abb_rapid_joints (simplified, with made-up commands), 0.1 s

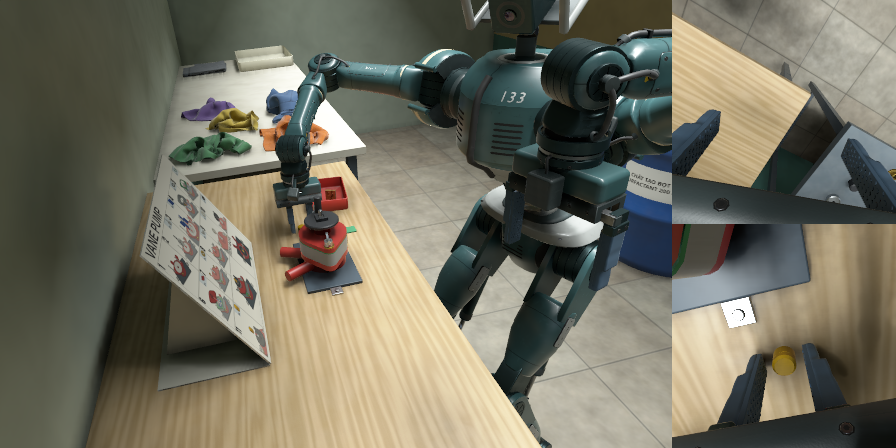R joints 102 60 -121 108 -90 69 -27, 427 -300 18, 0 -1 -100, 96 -28 0, 34. L joints -17 125 26 97 124 -92 21, 406 389 290, 0 0 -100, 0 100 0, 110. Torso joints 352. Base. Camera 850 689 624, -41 -77 -49, -86 50 -8
T_ROB_R: MoveAbsJ [102.2,59.6,-120.6,107.8,-90.3,69.5,-26.9], v10, fine, tool0;
T_ROB_R: g_MoveTo 33.9;
T_ROB_L: MoveAbsJ [-16.5,124.8,26.4,97.0,123.7,-91.7,20.6], v10, fine, tool0;
T_ROB_L: g_MoveTo 110.0;
Set_torso [351.5];
Set_base [0.0,0.0,0.0];

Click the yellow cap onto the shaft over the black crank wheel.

T_ROB_R: g_MoveTo 9.9;
Set_base [0.1,0.1,0.0];
